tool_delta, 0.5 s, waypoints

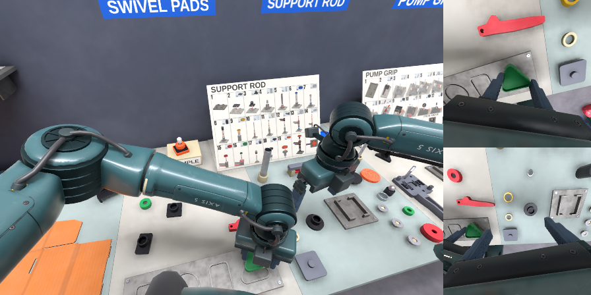R 220 400 285, 1 100 0, 91 0 41, 110. L 86 492 186, 0 100 1, 96 0 -28, 54. Base. Camera 540, 0 65 76, 100 0 0

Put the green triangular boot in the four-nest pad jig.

R500500500 L487499520501500500489 B500500500
